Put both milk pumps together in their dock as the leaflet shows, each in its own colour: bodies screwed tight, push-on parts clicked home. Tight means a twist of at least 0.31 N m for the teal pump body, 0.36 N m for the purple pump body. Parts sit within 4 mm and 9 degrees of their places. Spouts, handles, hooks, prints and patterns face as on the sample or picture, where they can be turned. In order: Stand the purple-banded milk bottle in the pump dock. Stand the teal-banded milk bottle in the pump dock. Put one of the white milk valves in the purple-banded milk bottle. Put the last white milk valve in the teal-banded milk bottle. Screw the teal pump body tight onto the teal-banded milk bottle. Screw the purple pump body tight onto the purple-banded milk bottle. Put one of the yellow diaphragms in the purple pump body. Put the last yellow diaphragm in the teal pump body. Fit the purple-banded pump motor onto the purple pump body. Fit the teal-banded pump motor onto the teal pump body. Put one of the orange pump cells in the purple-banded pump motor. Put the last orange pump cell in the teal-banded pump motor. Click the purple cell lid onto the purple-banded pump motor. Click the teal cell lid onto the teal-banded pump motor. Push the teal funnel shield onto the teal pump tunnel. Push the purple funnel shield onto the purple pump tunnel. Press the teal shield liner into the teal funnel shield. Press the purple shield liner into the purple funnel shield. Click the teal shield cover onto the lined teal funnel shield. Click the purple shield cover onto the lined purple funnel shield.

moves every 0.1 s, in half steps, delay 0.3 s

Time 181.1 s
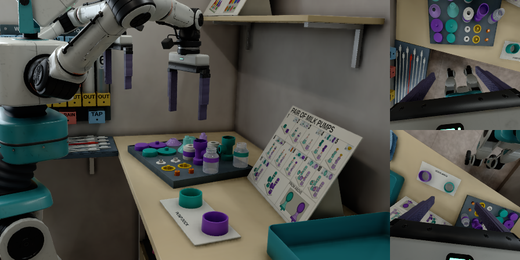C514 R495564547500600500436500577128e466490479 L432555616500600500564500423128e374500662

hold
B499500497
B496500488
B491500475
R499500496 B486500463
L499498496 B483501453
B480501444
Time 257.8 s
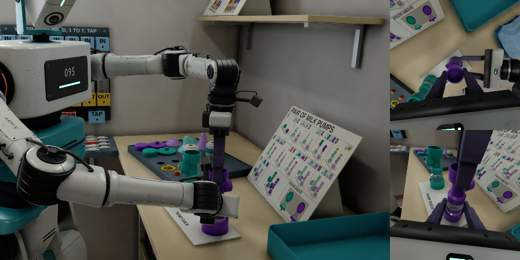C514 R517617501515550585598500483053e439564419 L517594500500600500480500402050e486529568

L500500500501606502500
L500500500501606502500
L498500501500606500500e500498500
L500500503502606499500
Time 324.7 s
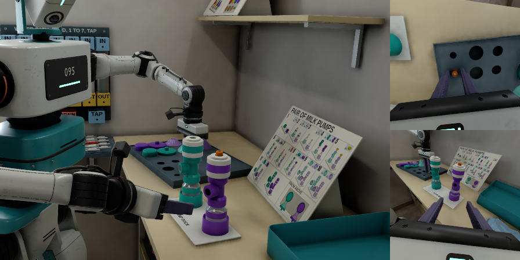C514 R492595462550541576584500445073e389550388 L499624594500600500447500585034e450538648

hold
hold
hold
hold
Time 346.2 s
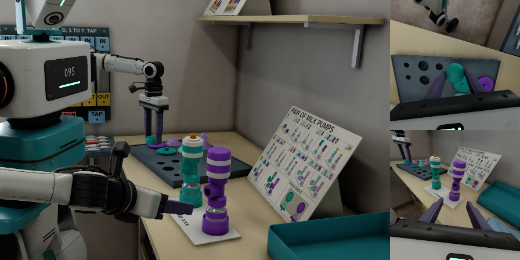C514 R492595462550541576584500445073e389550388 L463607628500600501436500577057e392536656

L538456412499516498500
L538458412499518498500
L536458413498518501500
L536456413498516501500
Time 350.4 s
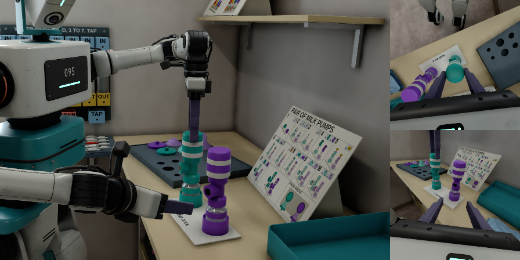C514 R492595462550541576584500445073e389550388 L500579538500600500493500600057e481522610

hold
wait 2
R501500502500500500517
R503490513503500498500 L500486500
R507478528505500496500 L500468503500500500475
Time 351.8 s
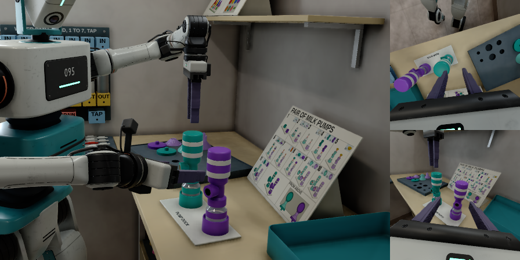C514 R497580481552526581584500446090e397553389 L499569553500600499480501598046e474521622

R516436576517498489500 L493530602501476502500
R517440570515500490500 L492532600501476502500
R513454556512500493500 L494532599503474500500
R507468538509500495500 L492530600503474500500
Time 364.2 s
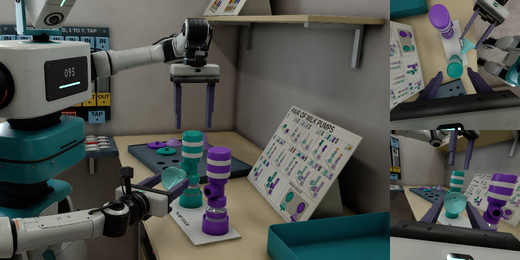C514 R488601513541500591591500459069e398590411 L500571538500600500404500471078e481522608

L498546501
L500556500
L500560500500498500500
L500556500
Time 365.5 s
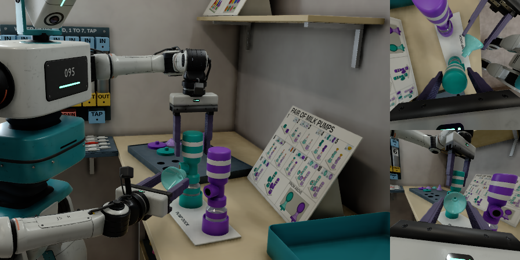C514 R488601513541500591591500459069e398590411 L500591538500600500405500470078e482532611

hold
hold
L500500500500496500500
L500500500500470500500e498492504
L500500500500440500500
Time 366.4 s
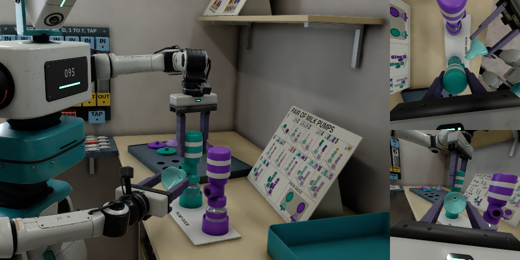C514 R488601513541500591591500459069e398590411 L500591538500600500418500443060e482531611

L500506500500458500500
L500512500
L500518500500498500500e500500500
L500522500
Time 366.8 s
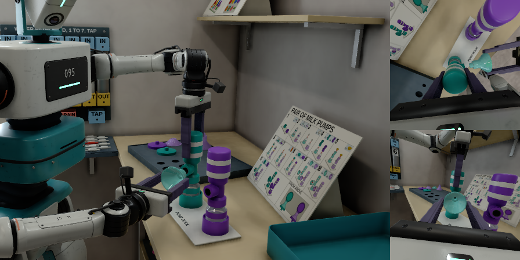C514 R488601513541500591591500459069e398590411 L500591538500600500457500410060e482531611

L500524500
hold
hold
R507500509
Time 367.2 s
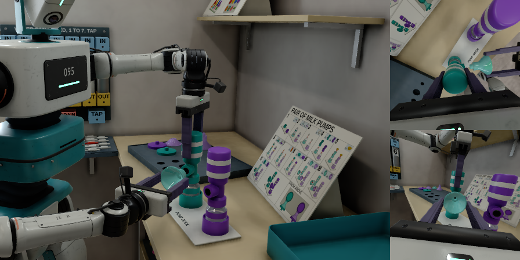C514 R488601513541500591591500459069e398590411 L500591538500600500459500409060e482531611

R509500518502500499500
R511502524
R511502524
R513500523 L500524497498502501500
R513502523 L499524496497502502500
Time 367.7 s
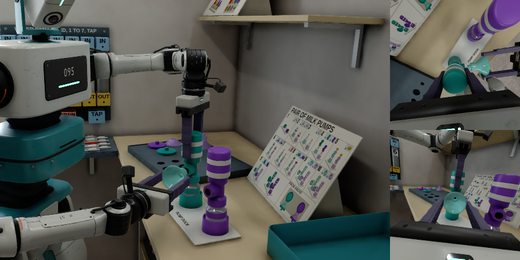C514 R489601516541499591591499459069e400591412 L500591538500600500459500409060e482531611

R511502524 L495524487492500503500
R511500524 L491522479487500505500
R511500524 L490522477
R507498522
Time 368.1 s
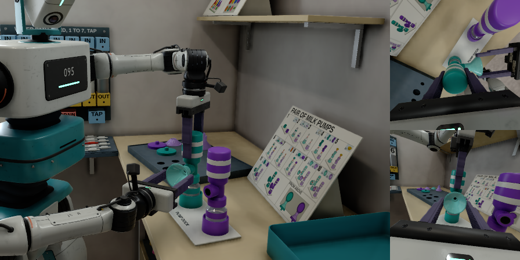C514 R491601520541499591591499459069e403593415 L500591538500600500459500409060e482531611

R501500512 L492524486492504503500
R497500502 L496524495498504501500
R498500501 L499524498500504500500
hold
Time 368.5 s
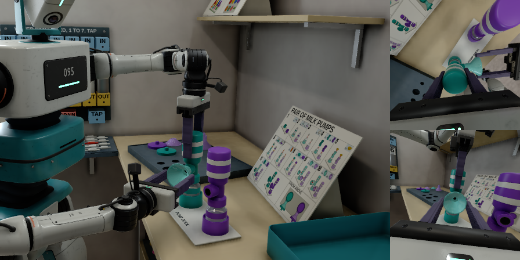C514 R492601520541500591591499459069e404593415 L500591538500600500461500408060e481531611

hold
L498512501
R498500501501498502514 L498502501498502501518
L500500500
L499500498500502500500
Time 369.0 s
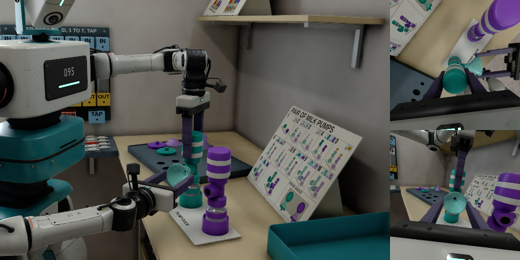C514 R492601520542499591591499458069e403593415 L500591538500600500460500409060e482531611

hold
R502500499 L500500500
hold
R500500497 L500496500
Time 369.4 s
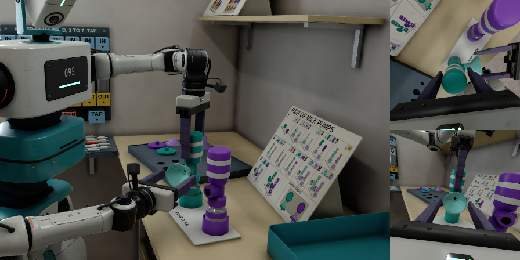C514 R491601520541499591591500459083e403593415 L500591538500600500459500409078e482531611

R492500483 L500480500
R478502469 L500458500
R454502460 L500432500
R429500464 L501414504
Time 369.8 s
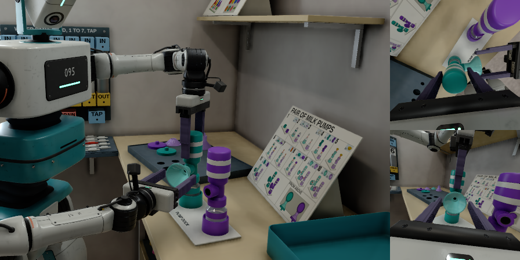C514 R491601520541499591591500459083e403593415 L500590538500600500459500409078e482531611

R413500489 L497414525e487456513
R406500516 L492428552e474456538
R407500527 L490464581e461476566
R417500527 L488498598e450500585
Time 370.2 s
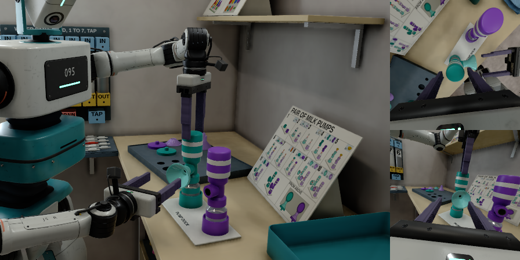C514 R479601512542500591591500458083e392590409 L500574539500600500459500409078e481525610

R438500521 L487516604
R457498513 L487520604
R479500506 L487520604
L489518603
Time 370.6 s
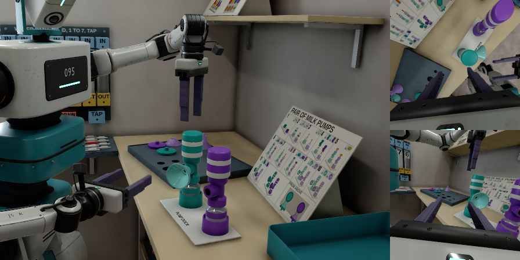C514 R460601518542499591591500458083e378589407 L498568558500600499459499409078e473520623

L489518603
R500500500 L487520604
L489520605
L487518604
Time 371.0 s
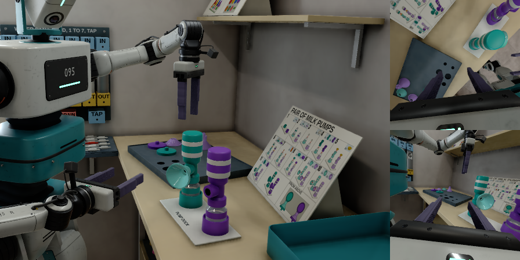C514 R456601519541499591591500459083e374588407 L495572580500600499459499409078e459526640

L487518604
L489518603
L489518603
L487518604
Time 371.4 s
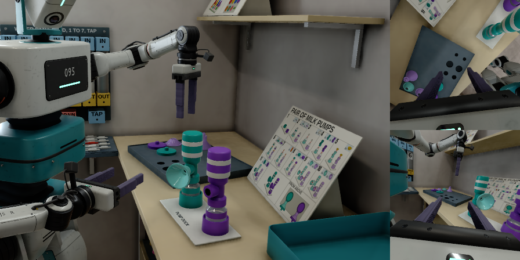C514 R456601519541499591591500459083e374588407 L492577604500600499459499409078e442532652

L487518604
L487520604
L489518603e455510505
L489518603e466512502
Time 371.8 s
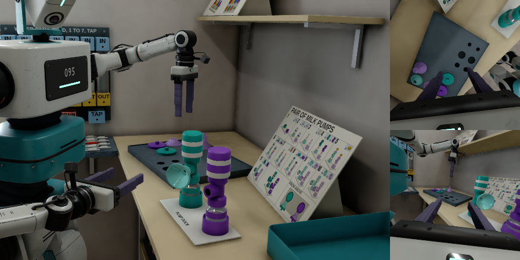C514 R456601519541499591591500459083e374588407 L490581627500600499459499409078e426535657

L487518604e470512501
L487518604
L489520603
L490520604
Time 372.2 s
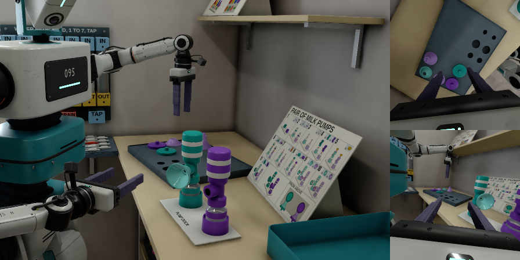C514 R456601519541499591591500459083e374588407 L487585650500600499459499409078e416537658

L490518604
L489516603
L490516597
L493516589
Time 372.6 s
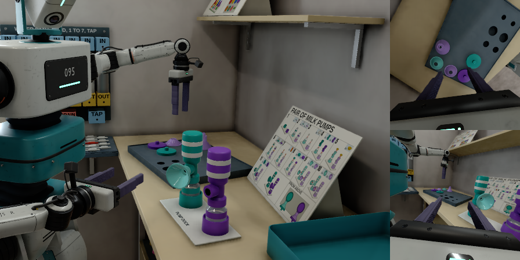C514 R456601519541499591591500459083e374588407 L485589673500600499459499409078e413538658

L496512569
L497506545
L500502523
hold
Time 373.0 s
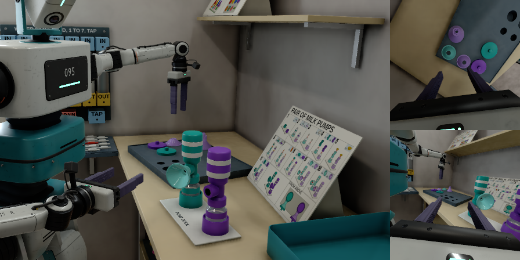C514 R456601519541499591591500459083e374588407 L482593693500600499459499409078e416537658

hold
hold
B500500499
B496500490
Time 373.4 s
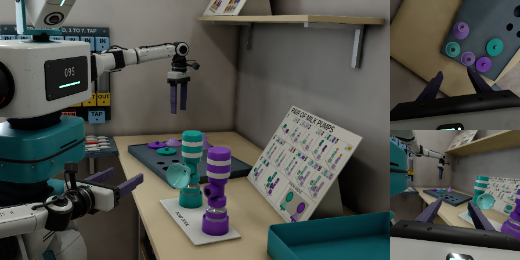C514 R456601519541499591591500459083e374588407 L482593698500600500459500409078e419536658

B489500473
L502500499 B482501456
B477501444
L502500499 B476501440
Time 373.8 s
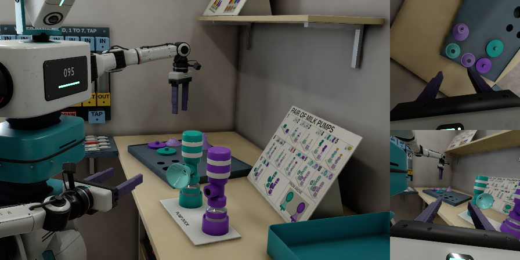C514 R455601518543499590590500457083e372588407 L485593696500600500457500410078e420536658

B478501444
B482501455
B488501471
B495500489
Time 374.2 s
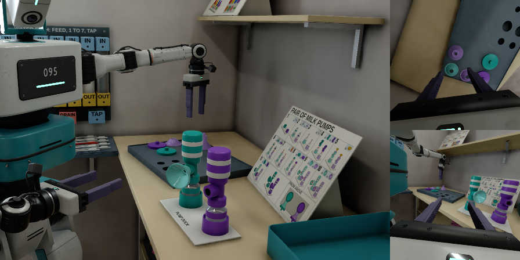C514 R443601509558499582582500442083e345588413 L503593679500600500442500418078e432536653

L498502504
L498500501
hold
L500500500
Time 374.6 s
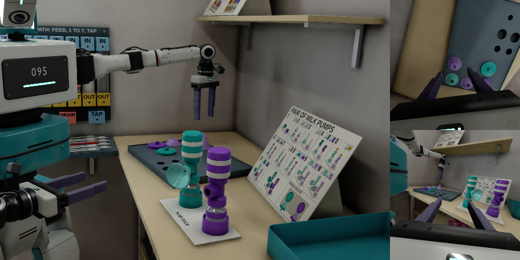C514 R437601506564499577577500436083e329588419 L510593671500600500436500423078e439536650

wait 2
R503498500500500500507 L500502500500502500469
R514488499498498497500 L500512500500510500500
R529476498495498494500 L503526500500518500500
R548460496493496491500 L504536499500524500500
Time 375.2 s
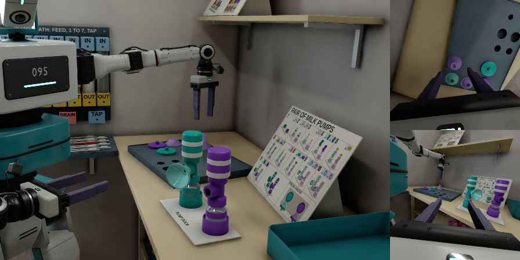C514 R438601506563499577577500437083e330588419 L509593672500600500437500423078e438536650

R562446495492494486500 L504540499500524500500
R571440493489492483500 L502536499500516500500
R572438492489492483500 L500528500500508500500
R575436492488494484500 L500514500499504498500
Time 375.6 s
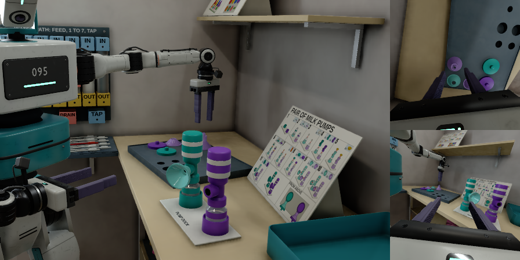C514 R444595505562499579578494438090e337588416 L510598672500600500428500431048e438536650

R575436492488494484500
R575434492488494481500 L500500500500500500500
R575436492488494481500
R575436492489494483500
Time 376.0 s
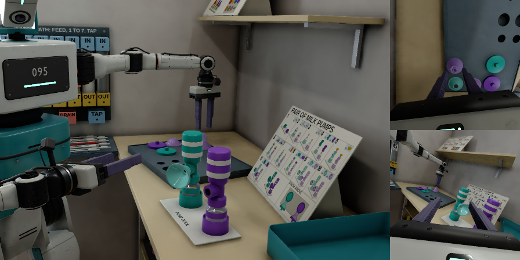C514 R460582503557498582580479444090e356584411 L510604672500600500422500437047e438536650

R573436493489494483500
R571440493489494483500
R563446493489494486500e570464514
R549458495493496491500e551468511
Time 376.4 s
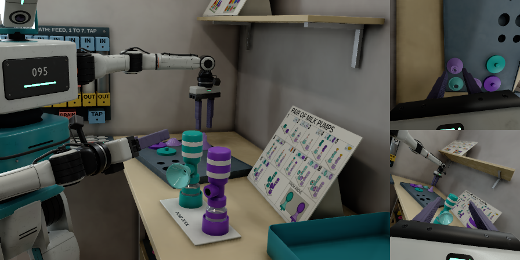C514 R477567502552499585579463451090e375579411 L510604672500600500422500437047e438536650

R532472495497498492500
R516488498
R504496499499502498500
hold
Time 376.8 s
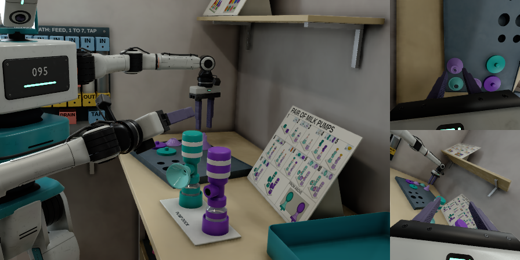C514 R490555500548500588577452458090e390572415 L510604672500600500422500437047e438536650

hold
L500514500
L500530500
L501540502
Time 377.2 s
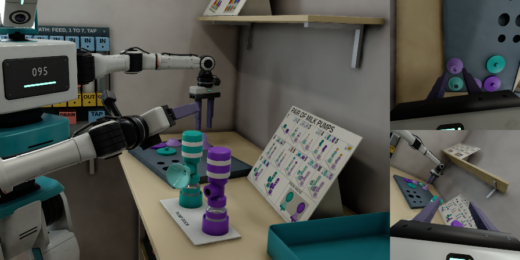C514 R492554500548500588576450459090e392571415 L510604672500600500422500437047e438536650

L501544502
L500538500
L500528500
L500514500
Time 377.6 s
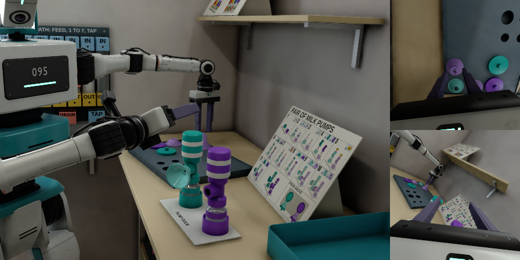C514 R492554500548500588576450459090e392571415 L510610672500600500422500437047e439536650

L500504500
hold
L500500500500500500472
hold
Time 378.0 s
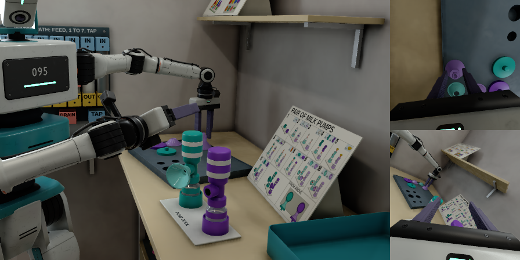C514 R492554500548500588576450459090e392571415 L510616672500600500422500437047e440536649

hold
hold
hold
hold
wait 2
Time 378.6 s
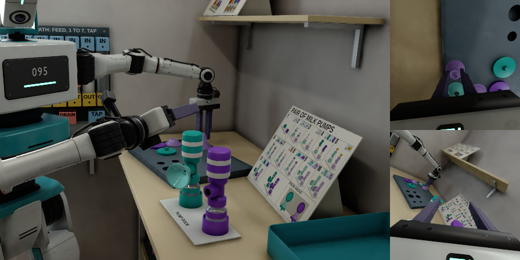C514 R492554500548500588576450459090e392571415 L510616672500600500422500437030e439536649

L500480500
L499456498
L499430488498500501500
L499412476494500502500
L496416450487502505500
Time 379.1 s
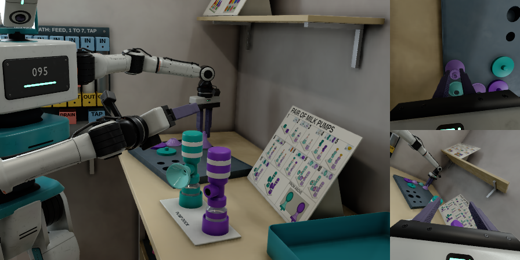C514 R492554500548500588576450459090e392571415 L510613672500600500422500438029e439536649

L495430422480502510500
L495446400474502513500
L493462391471502515500
L492470387471502515500
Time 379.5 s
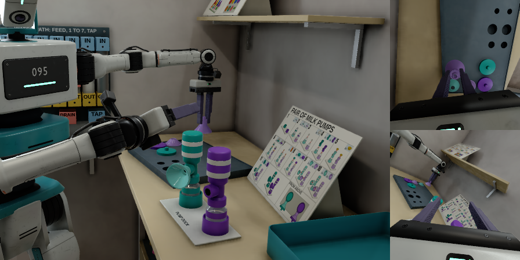C514 R492554500548500588576450459090e392571415 L509596664498600493422494438029e438536650

L492470387470502513500
L492470387470502513500
L492470387470502513500
L492470387468502515500
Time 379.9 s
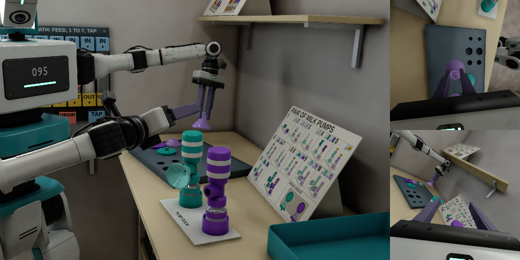C514 R492554500548500588576450459090e392571415 L508587640487595473422473443029e443535648

L494468388468502515500
L494468388470502513500
L494466388470502513500
L494466388470502513500
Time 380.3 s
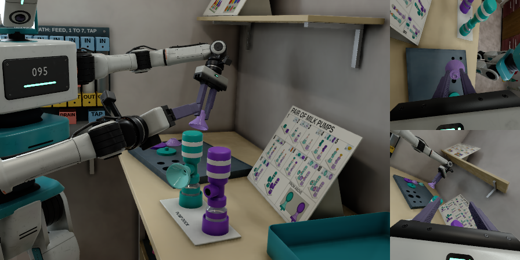C514 R492554500548500588576450459090e392571415 L506580615477585453426453452029e447535646

L495466390470502513500
L495466390470500513500
L495464390469500512500
Re500500500 L493464391469502512500e522498483
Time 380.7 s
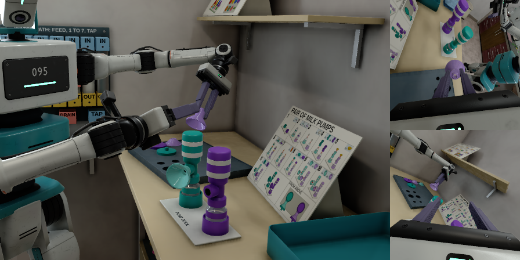C514 R492554500548500588576450459090e392571415 L504573590467570436431437466029e452535643

L495464392470502513500e525498480
L496464391471500512500e528500478
L496466394471500512500
L496468407474500513500
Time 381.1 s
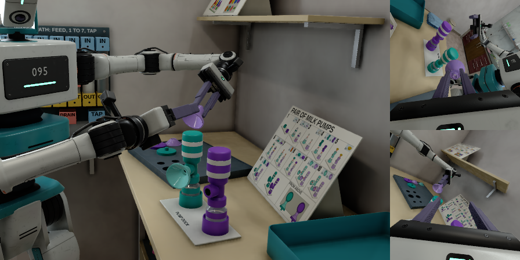C514 R492554500548500588576450459090e392571415 L503565566460550423437424483029e457535639

L497474418477500510500
Re500502500 L497474421479502509500e525534473
L497470411475502510500e528556465
L496470404471500512500e526568459
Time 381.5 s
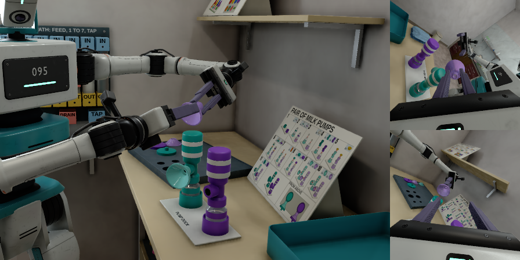C514 R492554500548500588576450459090e392571415 L501558544455530416445416499029e463536634

L497476406473500514500e526568452
R500500500 L497492416476500511500e523560452
L496510442487500505500e511546466
L495522474e500532484
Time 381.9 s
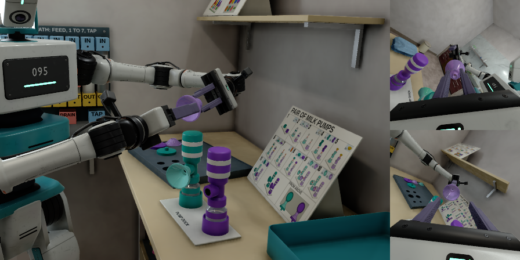C514 R492554500548500588576450459090e392571415 L500552524452509413453413517029e469546626

L495516494
hold
hold
R507500515 L500500500500500500500
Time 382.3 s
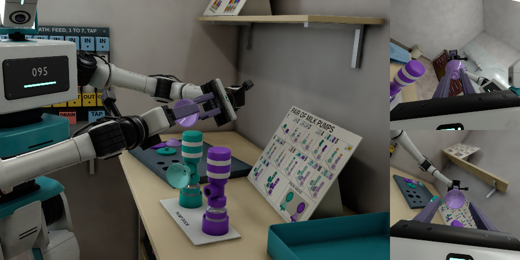C514 R492554500548500588576450459090e392571415 L499554513452500412456413524029e472557618

R512502529
R515502532
R514500527
R507500515
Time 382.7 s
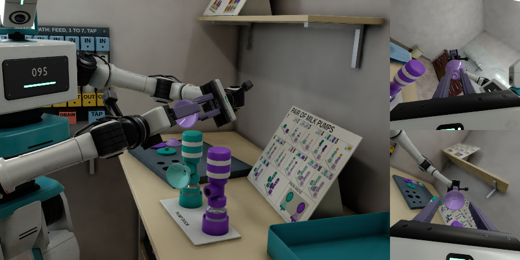C514 R493554502548500588576450459090e393572416 L499554513452500412456413524029e472557618

R501500504
R500500500
R500500500500500500471
hold
